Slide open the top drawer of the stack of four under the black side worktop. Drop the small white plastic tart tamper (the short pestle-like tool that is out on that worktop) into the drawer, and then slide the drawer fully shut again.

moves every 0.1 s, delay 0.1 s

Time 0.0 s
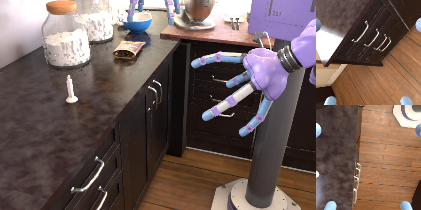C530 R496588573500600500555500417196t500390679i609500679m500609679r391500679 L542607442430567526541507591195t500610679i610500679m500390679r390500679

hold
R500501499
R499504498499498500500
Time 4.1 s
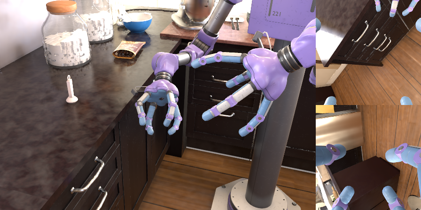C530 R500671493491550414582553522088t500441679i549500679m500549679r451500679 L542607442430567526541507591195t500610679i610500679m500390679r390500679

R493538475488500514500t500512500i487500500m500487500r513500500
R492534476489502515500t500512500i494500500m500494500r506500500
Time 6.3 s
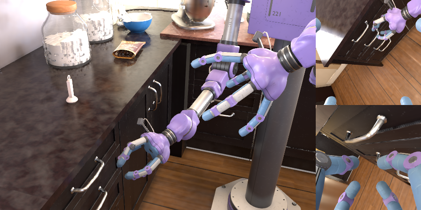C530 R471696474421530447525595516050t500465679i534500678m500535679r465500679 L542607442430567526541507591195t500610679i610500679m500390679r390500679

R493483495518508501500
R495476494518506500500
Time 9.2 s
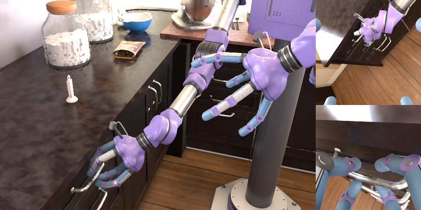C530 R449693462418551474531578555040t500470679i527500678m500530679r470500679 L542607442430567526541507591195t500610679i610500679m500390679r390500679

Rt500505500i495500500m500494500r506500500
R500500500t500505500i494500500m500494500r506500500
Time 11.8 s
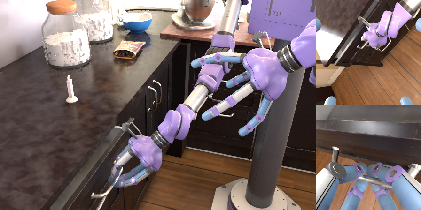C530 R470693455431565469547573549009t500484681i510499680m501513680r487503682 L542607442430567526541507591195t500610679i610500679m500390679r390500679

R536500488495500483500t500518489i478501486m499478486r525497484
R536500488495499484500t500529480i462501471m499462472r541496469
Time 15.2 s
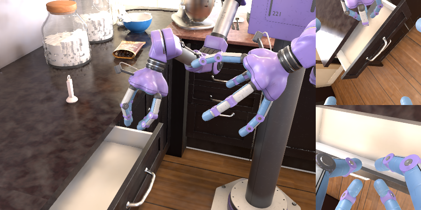C530 R478648482466589469568546558038t500471679i529500679m500528679r471500679 L542607442430567526541507591195t500610679i610500679m500390679r390500679

R466482538507497505500
R466482538507497504500
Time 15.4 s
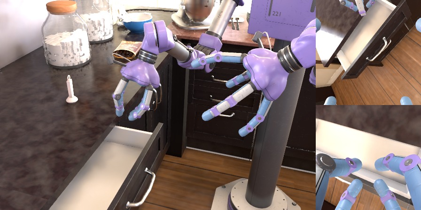C530 R470644490463589473564545562038t500471679i529500679m500528679r471500679 L542607442430567526541507591195t500610679i610500679m500390679r390500679

R466481538506496505500
R466482539506496505500
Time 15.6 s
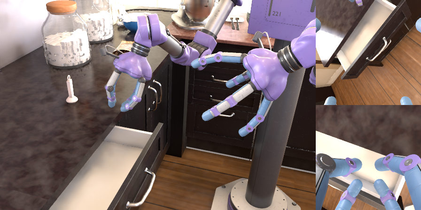C530 R463640498461589476561544566038t500471679i529500679m500528679r471500679 L542607442430567526541507591195t500610679i610500679m500390679r390500679

R466482539507497505500
R466482538507497505500
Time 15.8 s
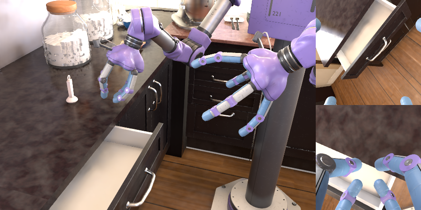C530 R456636507458588478557544569038t500471679i529500679m500528679r471500679 L542607442430567526541507591195t500610679i610500679m500390679r390500679

R466482538506497505500
R466482539506496505500
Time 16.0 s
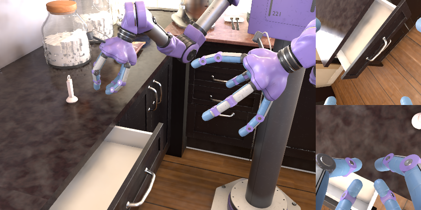C530 R448632515456588482554542573038t500471679i529500679m500528679r471500679 L542607442430567526541507591195t500610679i610500679m500390679r390500679

R466482538507496505500
R467482537506497505500
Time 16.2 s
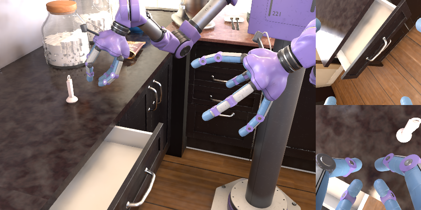C530 R441629523453587484550541576038t500471679i529500679m500528679r471500679 L542607442430567526541507591195t500610679i610500679m500390679r390500679

R471484533505497504500
R476487527504497503500
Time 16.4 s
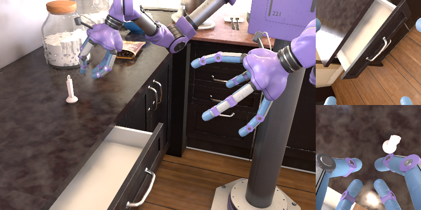C530 R434625531450586487547539579038t500471679i529500679m500528679r471500679 L542607442430567526541507591195t500610679i610500679m500390679r390500679

R484492518503498502500
R493496508
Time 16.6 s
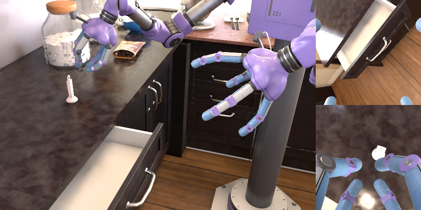C530 R429622536449585488544538581038t500471679i529500679m500528679r471500679 L542607442430567526541507591195t500610679i610500679m500390679r390500679

hold
hold
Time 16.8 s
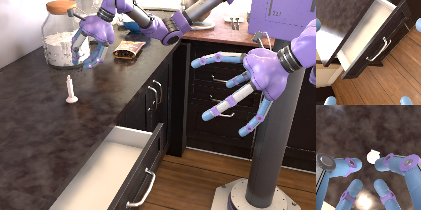C530 R428622537449585489544538582038t500471679i529500679m500528679r471500679 L542607442430567526541507591195t500610679i610500679m500390679r390500679

hold
R493512503t500489500i511500500m500512500r489500500
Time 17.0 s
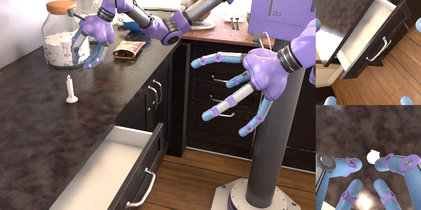C530 R428622537449585489544538582038t500471679i529500679m500528679r471500679 L542607442430567526541507591195t500610679i610500679m500390679r390500679

R485524505t500486500i514500500m500514500r486500500
R481532505m500513500
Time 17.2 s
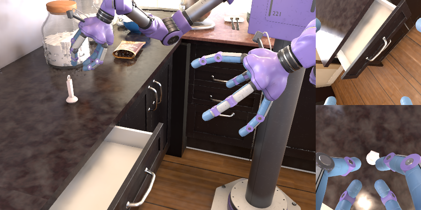C530 R425627538449585489544537582054t500462679i536500679m500536679r464500679 L542607442430567526541507591195t500610679i610500679m500390679r390500679

R481533503500500501500
R482532500
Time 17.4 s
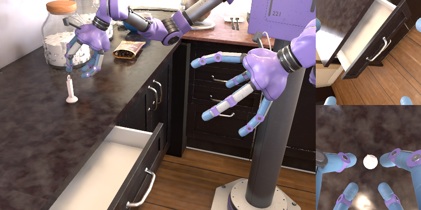C530 R421633539449585489544537582065t500457679i542500679m500542679r458500679 L542607442430567526541507591195t500610679i610500679m500390679r390500679

R483531498
R485528497
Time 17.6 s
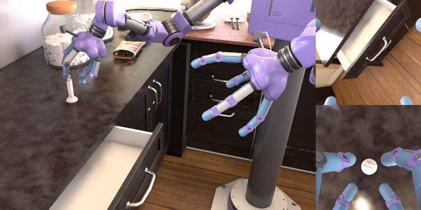C530 R417640539449585489544537582066t500457679i542500679m500543679r457500679 L542607442430567526541507591195t500610679i610500679m500390679r390500679

R488523498
R493514498
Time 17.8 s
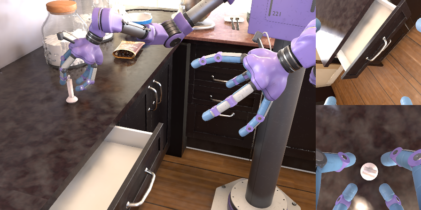C530 R414645538448585489544537582066t500457679i542500679m500543679r457500679 L542607442430567526541507591195t500610679i610500679m500390679r390500679

hold
hold
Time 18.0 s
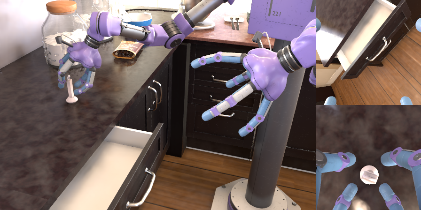C530 R414647538448585489544537582066t500457679i542500679m500543679r457500679 L542607442430567526541507591195t500610679i610500679m500390679r390500679

hold
Rt500506500i494500500m500494500r505500500
hold
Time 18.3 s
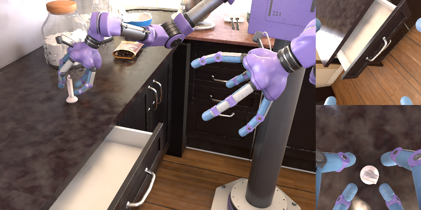C530 R414647538448585489544538582066t500457679i542500679m500543679r457500679 L542607442430567526541507591195t500610679i610500679m500390679r390500679

Rt500506500m500494500r505500500
Rt500506500i494500500m500494500r505500500
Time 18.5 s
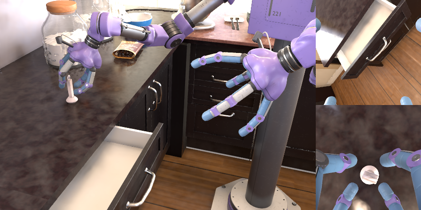C530 R414646538448585489544538582057t500462679i538500679m500538679r461500679 L542607442430567526541507591195t500610679i610500679m500390679r390500679

Rt500506500i494500500m500494500r505500500
Rt500506500i494500500m500494500r505500500
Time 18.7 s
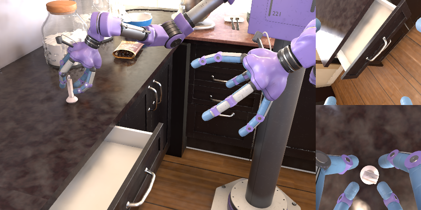C530 R414646538448585489544538582050t500466679i535500679m500535679r464500679 L542607442430567526541507591195t500610679i610500679m500390679r390500679

Rt500506500i494500500m500494500r505500500
Rt500506500i494500500m500494500r505500500
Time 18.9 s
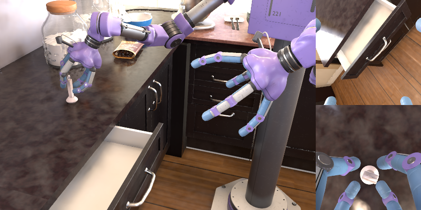C530 R414646538448585489544538582043t500469679i532500679m500532679r466500679 L542607442430567526541507591195t500610679i610500679m500390679r390500679

Rt500506500i494500500m500494500r505500500
Rt500506500i494500500m500494500r505500500
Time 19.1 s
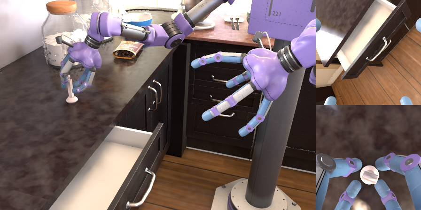C530 R414646538448585489544538582036t500473679i528500679m500529679r469500679 L542607442430567526541507591195t500610679i610500679m500390679r390500679

Rt500506500i494500500m500494500r505500500
Rt500506499i494500499m500493499r505500500
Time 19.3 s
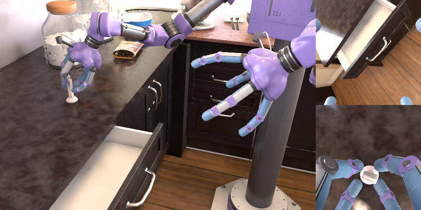C530 R414646538448585489544538582029t500477680i525500680m500525680r472500679 L542607442430567526541507591195t500610679i610500679m500390679r390500679

Rt500506499i493500499m500493499r506500500
Rt500501499i494500499m500498499r506500500
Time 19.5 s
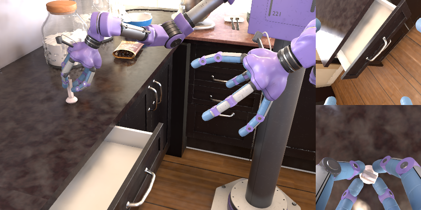C530 R414646538448585489544538582024t500479680i521500679m500523680r475500679 L542607442430567526541507591195t500610679i610500679m500390679r390500679

Ri495500500r506500500
Ri498500500r506500500
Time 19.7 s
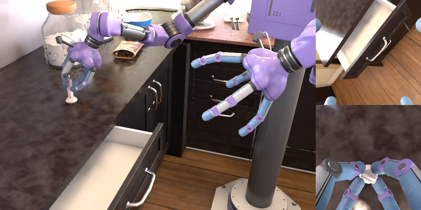C530 R414646538448585489544538582024t500479680i518500679m500523680r478500679 L542607442430567526541507591195t500610679i610500679m500390679r390500679

Ri501500500r506500500
Rr506500500
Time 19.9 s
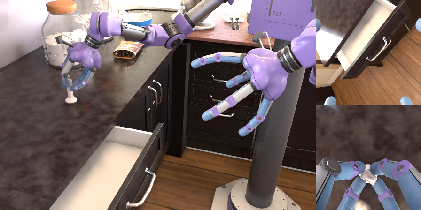C530 R414646538448585489544538582024t500479679i517500679m500522679r481500680 L542607442430567526541507591195t500610679i610500679m500390679r390500679

Rt500506497i491500495m500491495r508500495
Rt500511494i483500491m500483491r514500490
